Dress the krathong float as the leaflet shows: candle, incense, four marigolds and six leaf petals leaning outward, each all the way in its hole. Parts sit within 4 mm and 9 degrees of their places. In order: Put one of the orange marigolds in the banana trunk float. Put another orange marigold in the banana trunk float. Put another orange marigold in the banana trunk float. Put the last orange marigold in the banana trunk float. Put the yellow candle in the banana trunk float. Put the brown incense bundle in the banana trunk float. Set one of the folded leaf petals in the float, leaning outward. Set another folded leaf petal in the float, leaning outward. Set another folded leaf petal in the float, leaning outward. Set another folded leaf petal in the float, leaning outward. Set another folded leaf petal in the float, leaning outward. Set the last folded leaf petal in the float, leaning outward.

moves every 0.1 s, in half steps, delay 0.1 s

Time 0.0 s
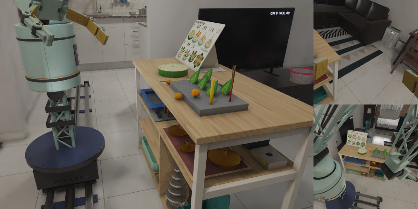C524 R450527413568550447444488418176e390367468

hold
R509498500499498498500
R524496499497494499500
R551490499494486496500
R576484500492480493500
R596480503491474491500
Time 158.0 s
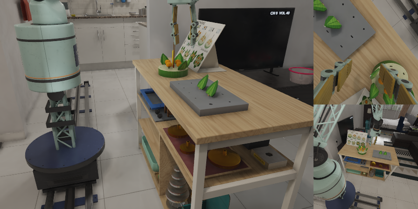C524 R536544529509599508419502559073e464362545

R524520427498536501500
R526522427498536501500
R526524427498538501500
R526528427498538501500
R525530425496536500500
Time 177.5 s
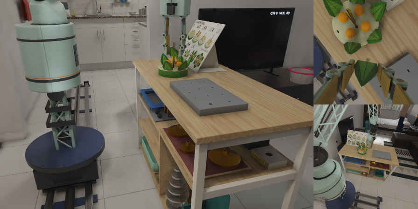C524 R523557538500600504587502450059e471368548

R480502537503536505500
R480502537503536505500
R480502539501536506500
R480502539501536506500
R483502538501538506500
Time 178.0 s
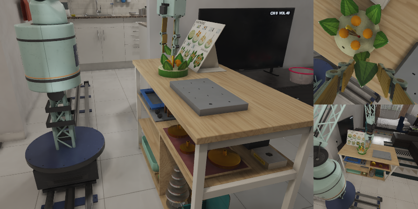C524 R517557550497600505561506421059e471366555

R483504538501538506500
R481506539501536506500
R481506539501536506500
R481506539501536506500
R479510542499536507500
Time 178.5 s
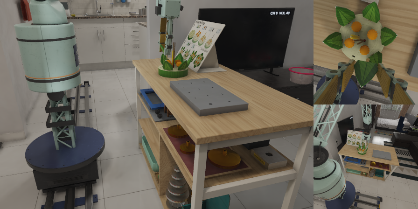C524 R513559559494600507532508406059e471366560

R476518546500534509500
R477528548499526512500
R481538541501518511500
R488538526501510506500
R496528509
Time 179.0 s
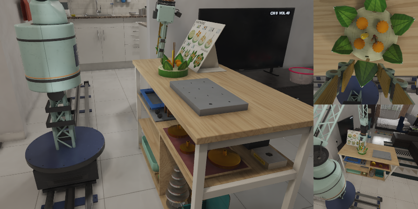C524 R507566570487599507507508401059e477370567

R498514501
hold
hold
hold
R502510499504500503500
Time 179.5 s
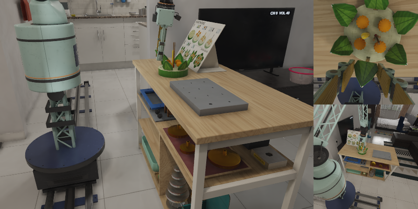C524 R506569571487599508507509401059e479373568

R502520499506500504500
R502524499
R500522500
R500524500
R500528500
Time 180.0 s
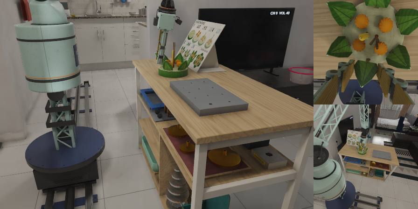C524 R507574571486598510506512401059e483378565

R500524500
R500518500
hold
R500502500
hold
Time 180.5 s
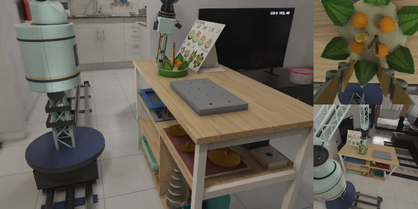C524 R507578571486598510506511401059e487382565

hold
R500502500500498500510
hold
hold
hold
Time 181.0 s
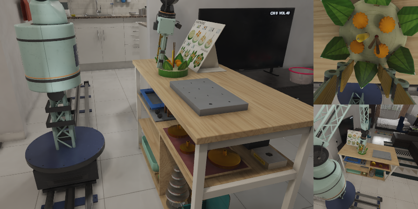C524 R507579571486598510507511401070e487382565

hold
hold
R500492500
R501478497
R503454496
R505428497499502498500
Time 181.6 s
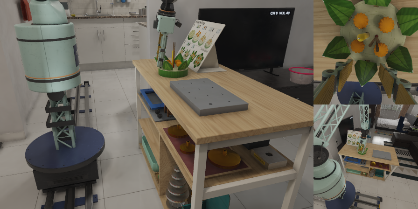C524 R507575570486598510507511401070e485380565

R503410496499502494500
R496402496499500485500
R486404494499500480500
R470406495499502480500
R464414496497502481500
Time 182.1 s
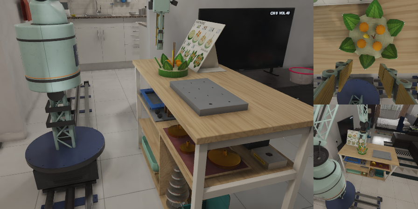C524 R505550569499600509507509401070e465359566

R460422496498500483500
R465440497499500489500
R474462497500500496500
R488482499
hold
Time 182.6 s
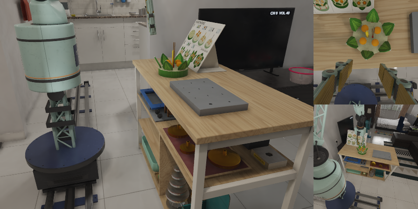C524 R496534568512599508508507401070e440342568

hold
R500502500
hold
hold
hold
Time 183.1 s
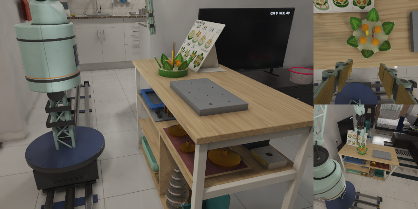C524 R496534568511599508508507401070e440342568

hold
hold
hold
hold
hold
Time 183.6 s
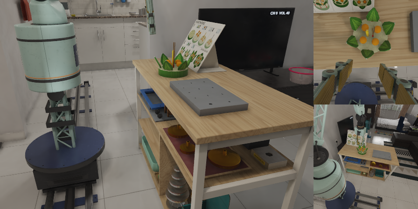C524 R496534568511599508508507401070e440342568

done
